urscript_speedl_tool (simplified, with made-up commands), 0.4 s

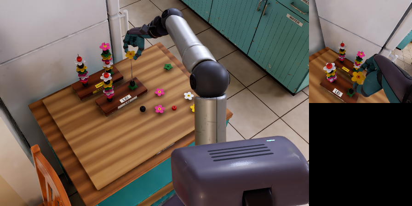R -72 884 884, -29 93 -24, -71 -4 70, 22, tips 15 20 124, 15 71 125, 7 44 66, -10 41 60, -21 41 54. Base. Camera 1141, 2 81 59, 100 -2 0

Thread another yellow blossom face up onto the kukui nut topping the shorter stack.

speedl(in_tool([-0.025, -0.002, 0.061, 0.00, 0.00, 0.00]), a=5)
rq_move(236)
set_thumb([0.000, 0.000, 0.000])
set_index([0.000, 0.000, 0.000])
set_middle([0.000, 0.000, 0.000])
set_ring([0.000, 0.000, 0.000])
set_little([0.000, 0.000, 0.000])
set_base([0.000, 0.000, 0.000])
